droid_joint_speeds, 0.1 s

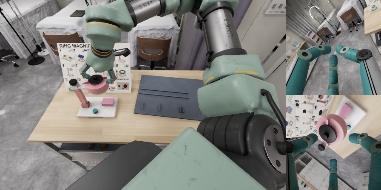R joints 121 43 -112 126 -124 83 102, 498 -174 1096, 48 4 -88, -67 66 -33, 69, tips 0 -43 147, 37 21 147, -37 21 147. L joints -48 29 80 132 -77 61 -159, 255 474 1122, 96 -27 -10, -28 -94 -18, 12, tips 0 14 147, 12 -7 146, -13 -7 146. Torso joints 391. Base. Head -40 49. Camera 82 -50 1423, 50 -42 -75, -64 -77 0

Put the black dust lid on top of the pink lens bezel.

[0.09, 0.12, -0.05, 0.72, -0.60, 0.28, 0.52, 0.51, 0.000, 0.000, 0.000, 0.000, 0.000, 0.000, 0.000, 0.000, 0.000, 0.00, 0.00, -0.01, 0.00, 0.00, 0.00, 0.00, 0.91, 0.000, 0.000, 0.000, 0.000, 0.000, 0.000, 0.000, 0.000, 0.000, 0.000, 0.000, 0.000, 0.00, 0.00, 0.00]
